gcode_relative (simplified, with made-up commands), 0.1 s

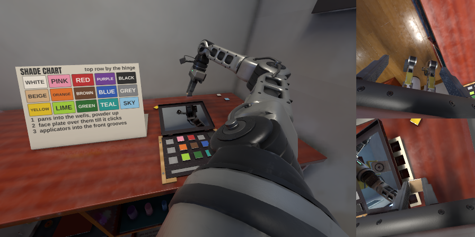R 329 -626 110, 26 18 -95, 58 -81 1, 27. L 442 147 253, 0 0 -100, 0 -100 0, 110. Base. Head -60 34. Camera 83 -76 351, 41 -72 -57, -87 -50 0

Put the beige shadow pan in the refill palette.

T1 G91 G1 X-17.6 Y12.0 Z0.1 A-0.3 B-0.1 C5.3 S0.2
